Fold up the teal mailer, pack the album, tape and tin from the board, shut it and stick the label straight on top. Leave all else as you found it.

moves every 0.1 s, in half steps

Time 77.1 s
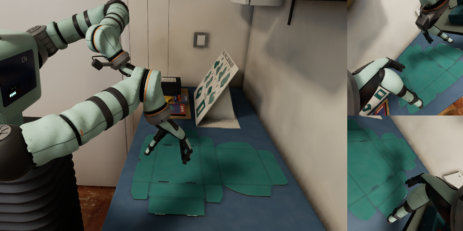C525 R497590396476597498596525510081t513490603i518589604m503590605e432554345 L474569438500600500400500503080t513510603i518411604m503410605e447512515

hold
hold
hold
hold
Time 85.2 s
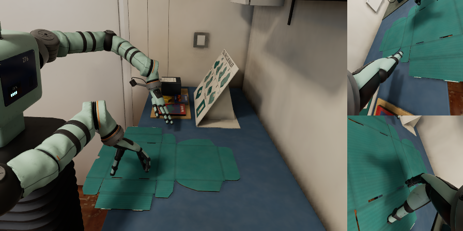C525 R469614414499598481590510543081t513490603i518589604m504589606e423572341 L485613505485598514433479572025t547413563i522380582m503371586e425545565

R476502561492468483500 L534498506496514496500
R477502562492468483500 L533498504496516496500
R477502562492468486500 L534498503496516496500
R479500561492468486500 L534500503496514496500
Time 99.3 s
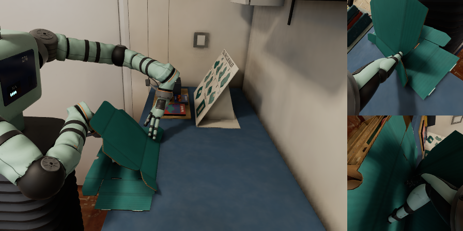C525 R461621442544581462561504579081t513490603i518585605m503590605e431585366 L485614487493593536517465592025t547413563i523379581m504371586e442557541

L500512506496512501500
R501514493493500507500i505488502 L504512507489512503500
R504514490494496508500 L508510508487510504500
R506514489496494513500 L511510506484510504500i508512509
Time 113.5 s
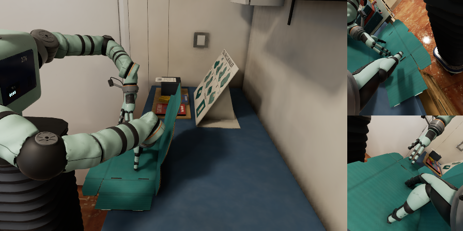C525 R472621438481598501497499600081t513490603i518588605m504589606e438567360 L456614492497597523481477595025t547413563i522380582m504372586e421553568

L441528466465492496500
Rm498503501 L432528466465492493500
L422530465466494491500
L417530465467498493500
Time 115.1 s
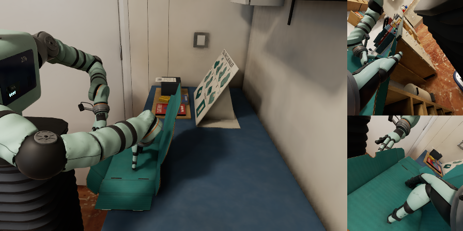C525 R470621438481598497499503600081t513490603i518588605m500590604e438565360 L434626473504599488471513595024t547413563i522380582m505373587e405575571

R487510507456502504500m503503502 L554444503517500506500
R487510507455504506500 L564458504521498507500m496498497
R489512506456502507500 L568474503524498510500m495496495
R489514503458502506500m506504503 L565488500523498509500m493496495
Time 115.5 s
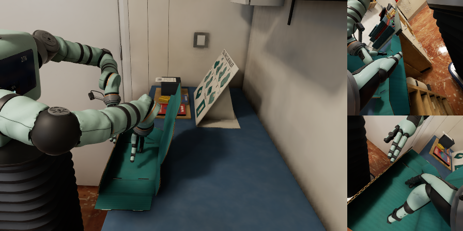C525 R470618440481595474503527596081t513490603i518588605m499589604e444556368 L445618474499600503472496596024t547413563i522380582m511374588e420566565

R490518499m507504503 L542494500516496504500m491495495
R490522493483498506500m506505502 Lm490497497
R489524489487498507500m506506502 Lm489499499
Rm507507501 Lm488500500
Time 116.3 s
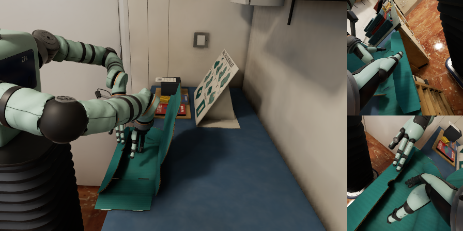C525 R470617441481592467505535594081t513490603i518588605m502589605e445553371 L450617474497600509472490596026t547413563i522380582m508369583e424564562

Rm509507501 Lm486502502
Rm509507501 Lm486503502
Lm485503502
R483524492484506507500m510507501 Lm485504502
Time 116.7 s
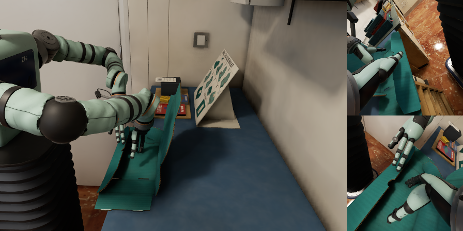C525 R470617441481592467506535594081t513490603i518588605m502589605e445553371 L450617474498600509472491596025t547413563i522380582m506370584e424564562

R477522494480520506500m510507500 Lm485503502
R475522494477528506500 Lm485503502
R473522496477532506500m509505500
R472524494483532503500 Lm486504503
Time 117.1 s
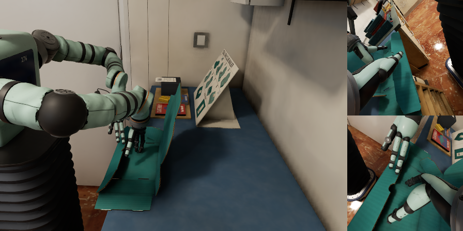C525 R467616441476591465527541587081t513490603i518588605m504593605e446549371 L450617474498600509473491596026t547413563i522380582m504370584e424564562

R472526491493530499500e499490493 Lm486504503
R473528490500528497500m507501502
R473528490501528496500m506499502 Lm486505504
R472528494501530496500m505497502 Lm486505504
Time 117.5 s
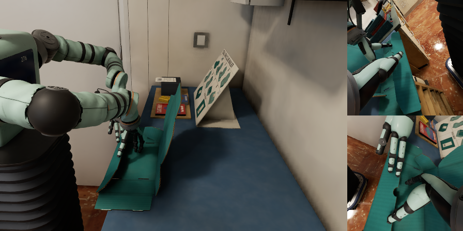C525 R464617441477594476550532580081t513490603i518588605m507597604e444546365 L450617474498600509473491596025t547413563i522380582m503370584e424564562

R473528499499532499500m504494502 Lm487505504
R476526501497532500500m504491503 Lm487505504
R477524503494532500500m503488504
R477522503494534500500m500486505
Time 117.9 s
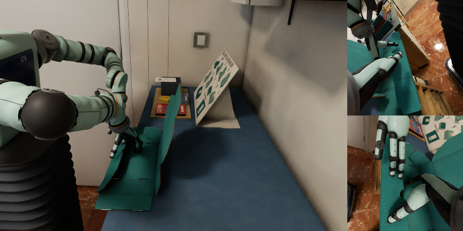C525 R461619442481597486572523566081t513490603i518588605m509601603e443546363 L450617474498600509473491596025t547413563i522380582m503370585e424564562

R477522506496534501500m498483505
R477520506496534501500m497480505 L483502503493494499500m488506504
R479520504496536501500m497477505 L453504504482494496500e446524534
R480520506497536500500m496475505 L438510508480496494500m490505504
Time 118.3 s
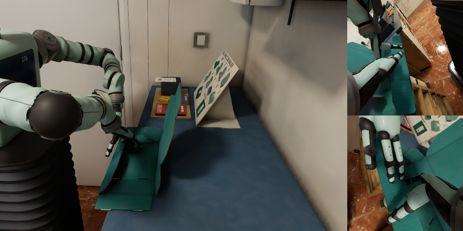C525 R458620445485599493588516545081t513490603i518588605m510601602e444548366 L446618474500600501472499596024t547413563i522380582m494373586e419567566

R480520506497536500500m495473505 L435518511484498496500m497503503
R483518500497526503500m494472505 L455510523500500500500m501502502
Rm495472504 L483494540520504506500m503502502
R492516492m496473503 L499486547530506510500m507497498
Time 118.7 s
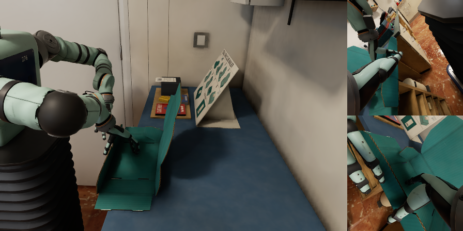C525 R456621447490599497595511530081t513489603i518588605m507594604e445550370 L437620480501600500473500596022t547413563i522380582m493376589e411566571

R493516493497504511500m497474502 L503484551534508511500m509496497
R492516492m496474502 L503484557534508509500m507496497
Rm496474502 L503484562534508509500m506498498
L506486568534508509500
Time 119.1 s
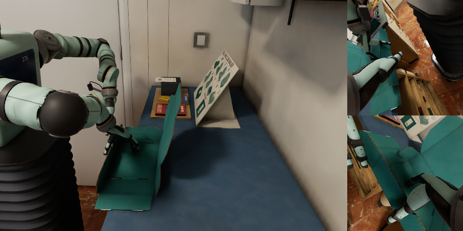C525 R456621447489599496595511529081t513489603i518588605m504585605e445550371 L437617493495597524479475595025t547413563i522380582m502372586e414555573

Rm498481502 L507488569531506509500
Rm498486503 L504490550523504506500
Rm499489503 L501494521
Rm499491503 L500496503504502501500
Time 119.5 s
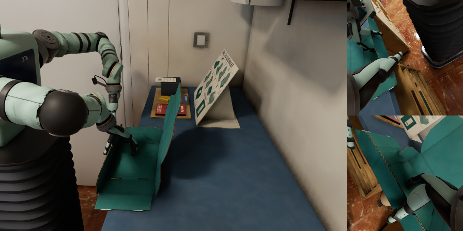C525 R456620447489599496595512529081t513489603i518588605m503581606e445549371 L438615505492592539483460590025t547413563i522380582m504372586e413549574

Rm499492503
Rm499494503
Rm499495503
Rm499497503
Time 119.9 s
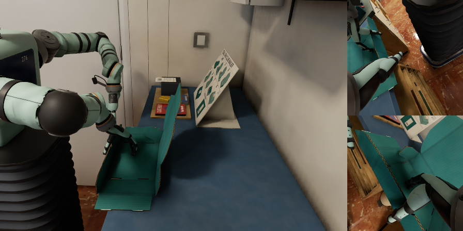C525 R456620447489599496595511529081t513489603i518588605m503582606e445549371 L438615505492591540484459590025t547413563i522380582m504372586e413549573

Rm499498502
Rm499500502
Rt500501500m499501502
Rm499503501
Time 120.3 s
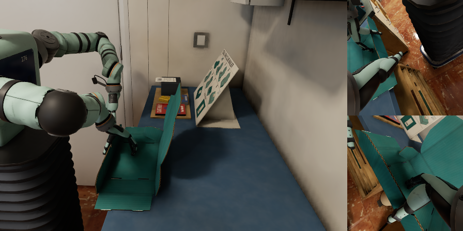C525 R456620447489599496595511529081t513490603i518588605m503582606e445549371 L438615505492591540484459590025t547413563i522380582m504372586e413549573

Rt500501500m500504501
Rt500501500m500505501
Rm500506501
Rt500501500m499507501
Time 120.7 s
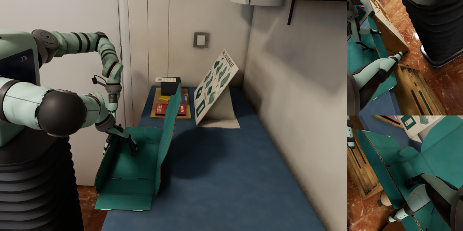C525 R456620446489599496595512529081t513491603i518588605m503584606e445549371 L438615505492591540484459590025t547413563i522380582m504372586e413549573

Rt500501500m499508501
Rt500501500m499509501
Rt500502500m499510500
Rt500502500m499511500
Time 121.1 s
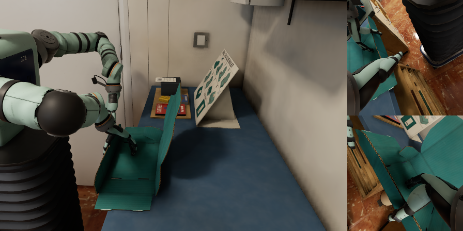C525 R455620446489599496595512529081t513492603i518588605m503585606e445549371 L438615504492591540484459590025t547413563i522380582m504372586e413549573

Rt500502500m499512500
Rt500502500m500513499
Rm500514499
Rt500497501
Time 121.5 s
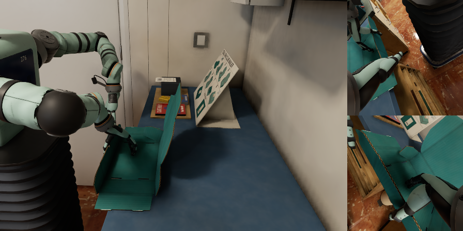C525 R455620446489599496595512529080t513495603i518588605m503586606e445549371 L438615504492591540484459590025t547413563i522380582m504372586e413549573

Rt500495500m499515498
Rm499515498
Rt500498500m499516498
Rm499516498
Rm499517498
R504518496499498510500m499517497 L508498500503496500500
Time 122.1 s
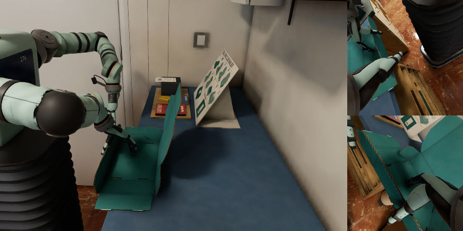C525 R455620446489599496595512529081t512488603i518588605m503587606e445549371 L438615504492591540484459590025t547413563i522380582m504372586e413549573

R506518492497486508500m499518497 L527490499511490503500
R506518489497480508500 L544482493520484506500
R507518490m500519496 L550482484520480506500
R506518494499496510500t500501500 L548486477516480504500
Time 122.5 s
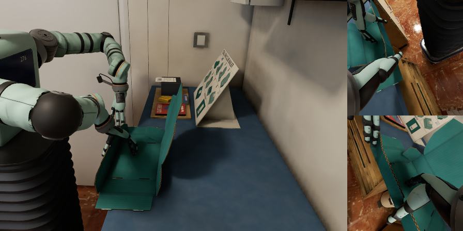C525 R456620445490599495592512538081t513489603i518588605m503592605e445549368 L446612503484585550474448581024t547413563i522380582m504372586e422548568

L544488468511482503500m499499499
L540490458508484503500
R500516497m501508499 L533494451504490501500
Rm501504500 L523496446
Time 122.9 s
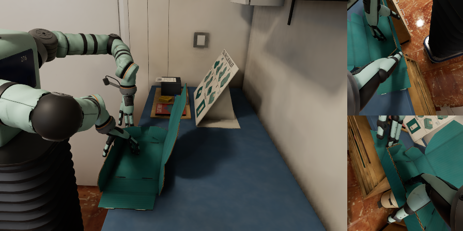C525 R456621445490599495592511539081t513490603i518588604m503599603e445550367 L453610493477582553468443575024t547413563i522380582m504372587e433549557

Rm501502501 L511496443500500500500m499498498
Rm501500501 L499498442m500499499
Rm501498502 L484500445i501498497
Rm501497502 L479500453m500501501
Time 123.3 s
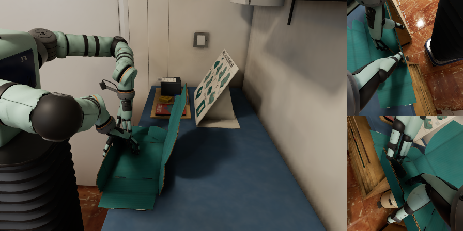C525 R456621445490599495592511539081t513489603i518588604m503598603e445550367 L452610481477582553468442575025t547413563i521380582m503371585e440550548

Rm501495502 L486498475i502498498
Rm501494503 L497492500496502499500i502499499
Rt499501500m501492503 L510470524486504494500
Rm501491503 L514456540477506491500i501500500
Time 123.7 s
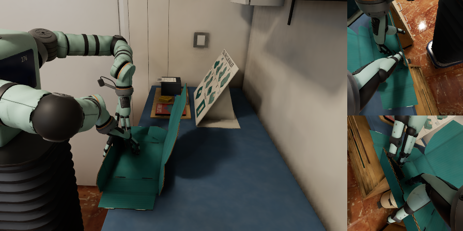C525 R456621445490599495592511539081t513489603i518588604m504597603e445550367 L453606482480586547468449580025t547413563i523379581m503371586e439549549

Rm500489503 L507466547473506490500
Rm500488504 L499486547469506489500
Rt499501501m501487504 L489506545467504487500i500501501e417522575
Rt499502501m501486504 L482520544467500487500i499501501
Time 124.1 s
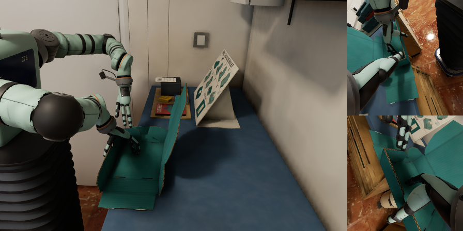C525 R457621445490599495592511539081t512489603i518588604m503596603e445550367 L452605491490596526467472590025t547413563i523379581m503371586e424550566

Rt500503501m501485504 L480526540469500489500
Rm501483504 L480528537469500489500
Rm501482504 L477530534467500487500
Rt500502500m501481504 L476530533467498487500
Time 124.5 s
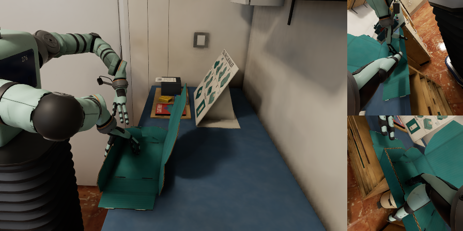C525 R457621445490599495592511539081t513492604i518588604m503595604e445550367 L448612499499600502466498594025t547413563i522380581m503371586e404551578

Rm501480504 L475532528467498487500
Rm501479504 L472534525467496487500
Rm501478504 L469538523467494487500
Rm501478504 L469542520470492487500
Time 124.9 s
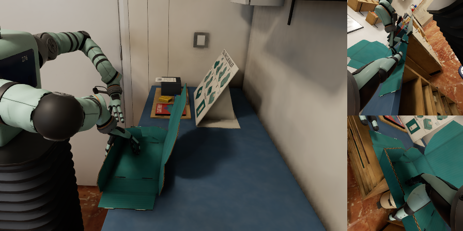C525 R457621445490599495592511539081t513493604i518588604m503595604e445550367 L442620504509597477463525590025t547413563i522380581m503371586e389549583

Rt501500500m501477504 L467548516472488486500
Rt501500499m501476503 L466552511473486484500
Rt501501500m501475503 L473558510473488484500
L484566510472490483500
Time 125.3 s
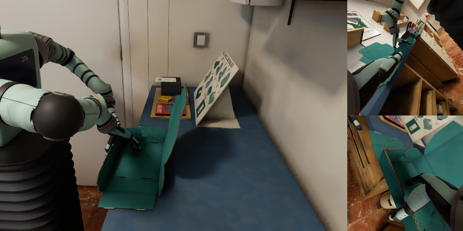C525 R457621445490599495592511539081t514493603i518588604m503594604e445550367 L437632506522588458459547578025t547413563i522380581m503371586e367569580

Rm502474503 L497572508472490483500
Rt499501500m502473503 L504566504475492486500
L504536499
Rm501473502 L500508497497500497500
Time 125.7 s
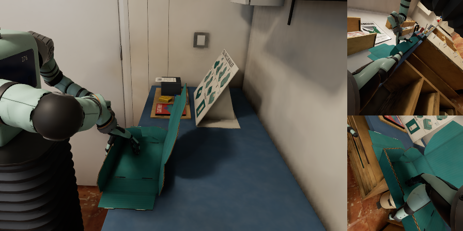C525 R457621445490599495592511539081t514494603i518588604m504592605e445550367 L438643507531579447460562568025t547413563i522380581m503371586e354591566

Rm501473502
Rm501473502
hold
Rm501474501
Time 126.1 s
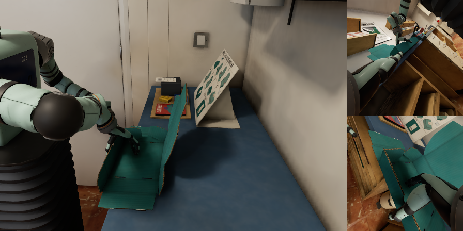C525 R457620446490599495592511539081t513494603i518588604m504588605e445549367 L437643507531579447461562568025t547413563i522380581m503371586e354591566

hold
Lt504502501i500502502
Rm500483502 Lt517518511i499509510m500506506
Rm499489502 Lt517542526i497519517m500519514
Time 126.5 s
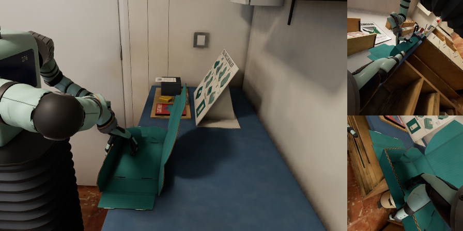C525 R457621446489599495591512539075t513494603i518588604m505576605e445549368 L437643507531579447461562568029t557421568i522384587m503375589e354591566

Rm499494503 Lt497566537i496527519m500526516
Rm499497503 Lt460577532i497520512m500527512
Rt500496501m499499503 Lt451561517i498514507m500522507
Rt500495500m499501503 L500498497t463534504
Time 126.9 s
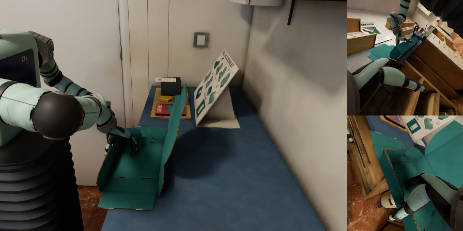C525 R457620446489599495591512539079t513492604i518588604m504577606e445549368 L437643507531579447461562568080t525500606i518408603m503406605e354591566

Rm499504502 Lt483516497
Rm499506502 Lt493507498m500502500
Rm499508502
Rm499510501
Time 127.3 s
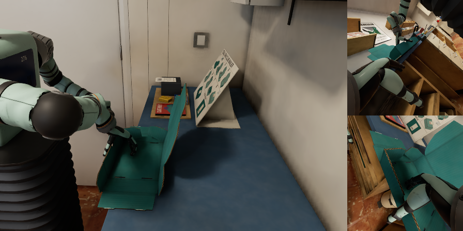C525 R456620445489599495591512539081t513490603i518588604m504579606e445549368 L437643507531579447461562568080t513510603i518411604m503410605e354592566

Rm499512501
Rm499513500
Rm499515500
Rm499517499
Rm499518499 Lt500499500m500501500
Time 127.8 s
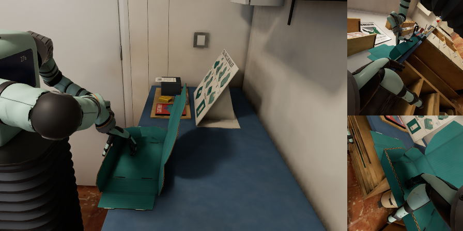C525 R456620445489599495591512539081t513490603i518588604m504581606e445549368 L437643507532579447461562568080t513511603i518411604m503410605e354592566

R501518493497496508500m499519498 L508498497493500496500t500494501i500506501m500506500
R503518492497488508500m499521497 L518496493482500490500t500489501i500511501m500512500e496542462
R506518489497484508500m499522497 L525494489473502484500t500485501i500512501m500512500e500558443
R507518487497482508500t499500500m499523496 L528494489472502483500t500487500i500512500m500512500e509558441
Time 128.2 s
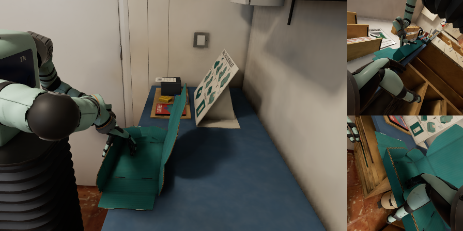C525 R455620444490599494588512546081t513489603i518588604m503583606e444549366 L440641506537569437466572560066t513500605i518421605m503421605e354599559

R508518489497482508500m499524495 L528494489472502483500t499488500i500511500m500512500e517552441
R510520490497482508500m499525495 L528494486470502484500t500487500i500511500m500512500e524548442
R507518493497486508500m499523494 L523496489479502490500t500494500i500510500m500511500e521532456
R506518494 Lt500495500i500505500m500505500
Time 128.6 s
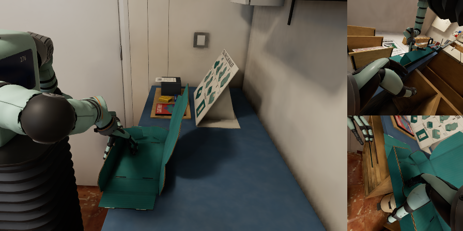C525 R456620443491599492581512557081t513489603i518588604m503594604e443548363 L445640503542551425476586545039t513486605i518435606m503435605e358609547

L506500500499500499500t500497500i500504500m500504500
Rm499506499 Lt500490498i500507498m500503499
Rm500499501 Lt500499500i500502500m500502500
Rm501488505 Lt500493499i500505499m500503499
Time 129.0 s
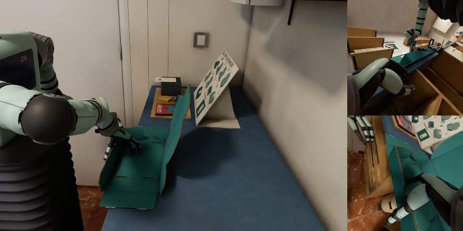C525 R457621443490599492581513557081t513488603i517588605m503608600e443549363 L445640503542550424477587544027t513480604i518441605m503439605e359609547

Rt500502501m501485505 Lt500503501i500497501m500500501
Rm501482506 Lm500499500
Ri501503499m501479505 L503500500
Rt500502501m501476505 Li500499500
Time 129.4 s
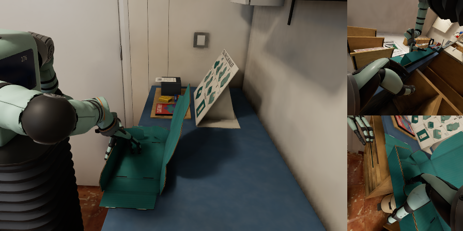C525 R457621443490599492581513557081t513488603i518587605m503604601e443549363 L446640503542550424477587544031t513482605i518439606m503439605e359609547

Ri501504498m500474504
Ri500504499m500473504
Rm500473504
Rm500474504
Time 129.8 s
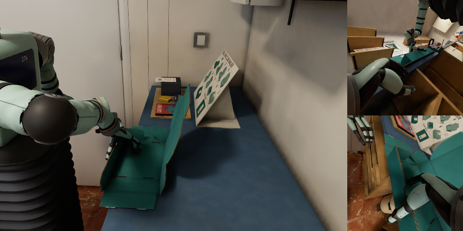C525 R458621443491599493581512557081t513489603i518590604m504595602e443549363 L446640503542550424477587544031t513483605i518439605m503438605e359609547

Rm500475503
Ri500499500m500475503
Ri500498501m500476503
Rt500501500m500479503
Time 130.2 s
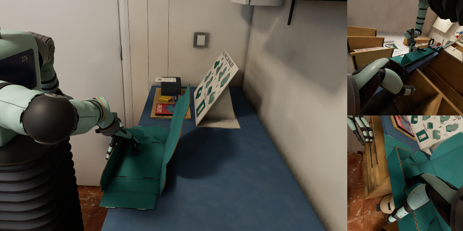C525 R458621443491599493581512557081t513490603i518590604m503586604e443549363 L446640503542550424477587544031t513483605i518439605m503438605e359609547

Rm500482503
Rm500484504
hold
Rt500499500m500486503
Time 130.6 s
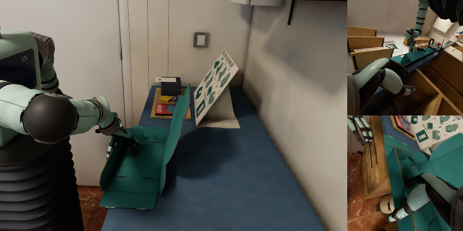C525 R458620444491599493581512557081t513491603i518589604m503585606e443548363 L446640503542550424477587544031t513483605i518439605m503438605e359609547

Rm500487503
hold
Rt500501500m501488503
Rm501489502 L520498497e517508492
L558498493501502501500e551524472
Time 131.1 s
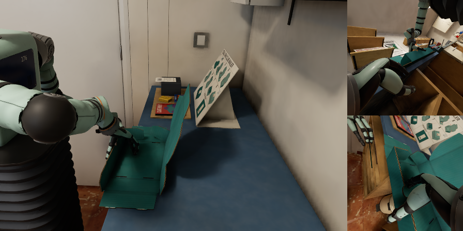C525 R458620443491599493581511557081t513491603i518589604m503586606e443548363 L447640503542550424477587544031t513483605i518439605m503438605e360610546

Rm501490502 L565486489e554524466
Rm501491502 L542464492506502503500e523512483
Rt500501500 L517446497507500504500e499498504
Rm500493503 L504440499507500504500e490490518
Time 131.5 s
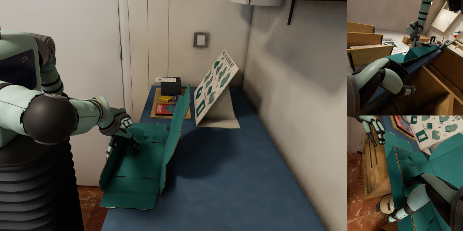C525 R458620443491599493581511557081t513491603i518589604m504586606e443548363 L457634502540553425476585547031t513483605i518439605m503439605e367613542

Rm500494503 L500440497508502503500
L501442493510502504500
Rt499499500m500495502 L503442489508502506500
Rt499498500 L503444483508502506500m500499501
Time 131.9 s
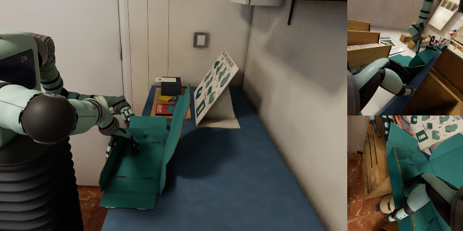C525 R458620443491599493581511557081t513491603i518589604m503587606e443548362 L457622501537560429473580553031t513483605i518439605m503439605e366609549

Rm500496502 L501446476510502504500
Rt500499500 L501448470510502504500
Rm500497502 L503452466510504504500
L503458460511506506500
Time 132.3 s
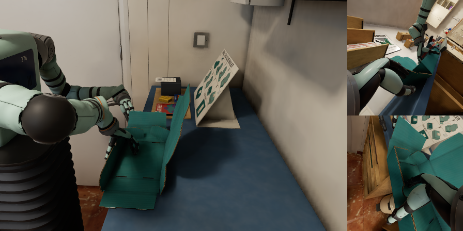C525 R458620443491599493581511557081t513488603i518589604m503587606e443548362 L458611495533567433471575560031t513483605i518439605m503439606e369605555

Rt500501500m500497502 L501462456513504507500m500499500
Rm501498502 L500468452513504507500
Rt500502500 L500474449514508506500m500500499
Rm501499502 L500482446518510507500i500498500
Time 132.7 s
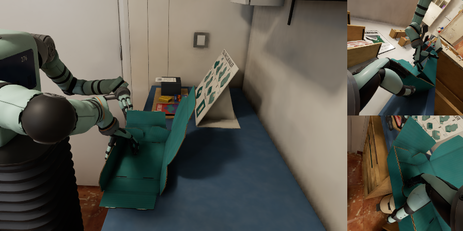C525 R458620443491599493581511557081t513490603i518589604m503587606e443548362 L458605485527575439471566569031t513483605i517440605m503438606e378599561

L500490446521512510500
Rm500500502 L504500451524514510500i501497500
L509510460528518509500
Rt500499500m500501501 L510518470530520510500
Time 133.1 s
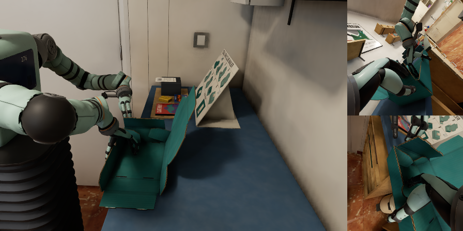C525 R458620443491599493581511557081t513490603i518589604m503587606e443548362 L458605476516586452475551582031t513483605i518441604m503438605e394593563

L511522477531520509500
Rm501501501 L513522484533520507500i500496501
Rm501501502 L514520489533520507500
Rm501501502 L517522489531524506500
